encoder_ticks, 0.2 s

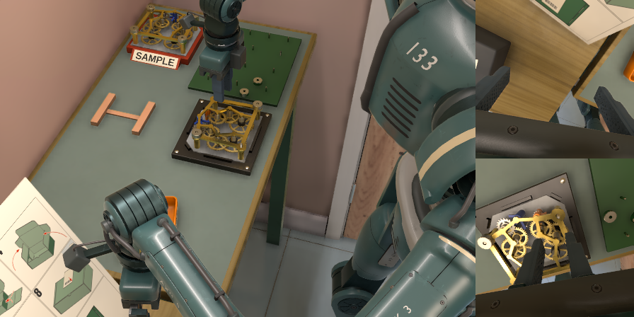R joints 71 69 -93 115 75 -75 70, 376 -310 90, -1 0 -100, -37 -93 0, 28. L joints 57 42 -61 102 67 -100 51, 456 204 137, 0 0 -100, 0 -100 0, 110. Torso joints 503. Base. Camera 331 665 940, 1 -68 -73, -100 -3 1
2859,2833,988,3355,2907,1199,2843,28,2691,2530,1357,3208,2814,915,2632,110,503,0,0,2048

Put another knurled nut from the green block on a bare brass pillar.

2838,2921,975,3357,2915,1244,2483,28,2691,2530,1357,3208,2813,915,2632,110,502,0,0,2048
